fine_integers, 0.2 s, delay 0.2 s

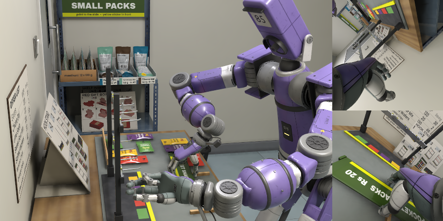R 394 -146 28, -2 -4 -100, 95 -31 -1, 61, tips 15 7 125, 24 83 125, 6 83 125, -10 40 61. L 766 267 252, 99 -11 11, 10 99 11, 40, tips 15 -19 125, 24 -74 125, 7 -74 125, -10 -40 66. Base. Camera 1111 1102 757, -43 -85 -31, -89 45 2
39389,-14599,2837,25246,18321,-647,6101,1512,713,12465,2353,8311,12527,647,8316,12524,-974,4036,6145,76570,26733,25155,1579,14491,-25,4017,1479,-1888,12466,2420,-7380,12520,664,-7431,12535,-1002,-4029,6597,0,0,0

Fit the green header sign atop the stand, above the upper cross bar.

39384,-14597,4130,25247,18324,-651,4634,1574,2423,12359,2285,7501,12456,641,7339,12332,-974,4035,5854,76567,26733,25158,1580,14490,-25,4033,1413,-1919,12439,2421,-7385,12517,668,-7448,12540,-1001,-4028,6607,-12,-10,0
